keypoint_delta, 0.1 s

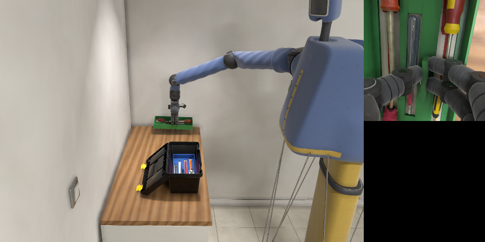R -43 966 2253, -1 97 23, 1 23 -97, 2, tips 0 -13 176, 15 12 178, -15 12 178. Base. Camera 1061, 1 39 92, 100 -1 0

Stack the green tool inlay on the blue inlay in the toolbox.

R500487499500500497500498506t500524487i500481490m500482491 B500500500
